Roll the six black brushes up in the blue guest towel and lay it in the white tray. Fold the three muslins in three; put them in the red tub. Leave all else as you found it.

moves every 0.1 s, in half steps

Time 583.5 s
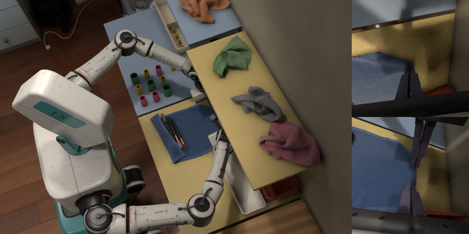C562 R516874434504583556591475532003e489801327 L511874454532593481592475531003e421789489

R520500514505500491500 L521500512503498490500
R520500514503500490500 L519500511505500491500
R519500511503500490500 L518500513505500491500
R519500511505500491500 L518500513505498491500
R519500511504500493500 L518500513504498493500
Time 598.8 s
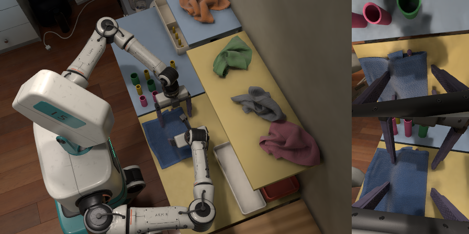C562 R471875427475586544592507539120e489802323 L463875446502598478592507539120e403783500

hold
R500500500
hold
R500500500500500500494 L500500500500500500493
hold
R500500500499500502487 L498500499499500502486
R498500499
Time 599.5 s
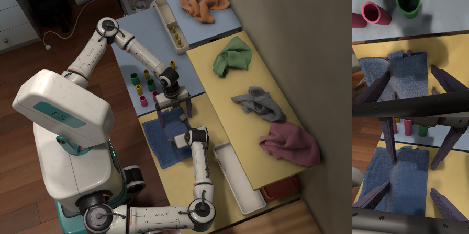C562 R471875427475587544592507539109e489802324 L463876446502598478592507539108e404783500

R498500499499500502491 L498500499499500502492
R498498499499500502500
R500498500500500503495 L498500499499500502496
R500500500500500503500 L498498499497500503500
R500500500497500503496 L500498500499500504496
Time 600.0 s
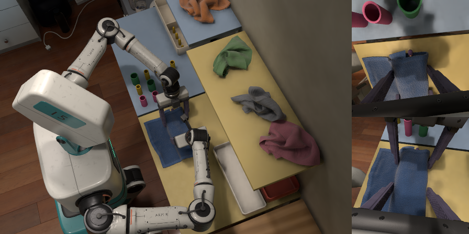C562 R471875427473586543592509538096e489803324 L462876445500597477592509539096e404783500

R499498502497500503500
R500498500500500503496 L500500500499500502496
R500500500500500503500 L500500500497500503500
R500500500497500503496 L500498500497500503496
hold
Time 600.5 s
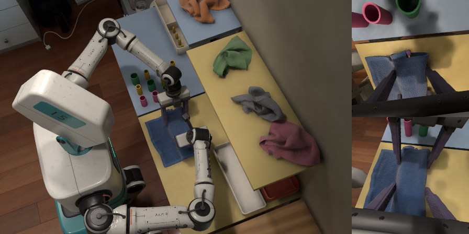C562 R471875427471586542592512538084e488803325 L463876445497597475592512538084e405784499

R500498500499500502496 L500498500500500503496
R500498500500500503500
R500500500500500503496 L500500500499500502496
R500500500497500503500 L500500500497500503500
R500500500497500503500
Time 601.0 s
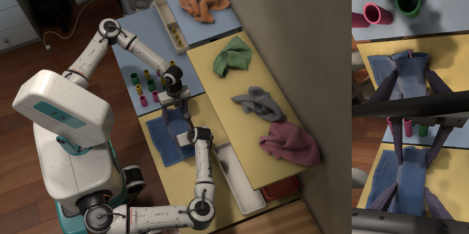C562 R471874427469586541591515538076e488803325 L462875445495597475591515538077e405784499

hold
hold
hold
R500500500
hold
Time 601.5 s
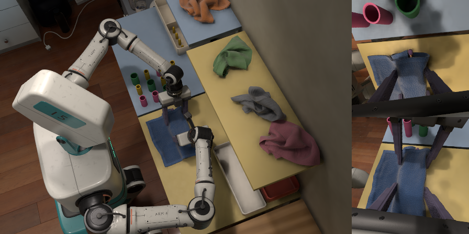C562 R471874427468586540591516538076e488803325 L463875445495597474591515538077e406784499

R500500500500500500497 L500498500499500502496
R500500500499500502497 L500498500500500503500
R500500500499500504492 L500500500500500503492
R500498500499500504500 L502500501499500504500
R500500500497500503497 L500500500497500503490
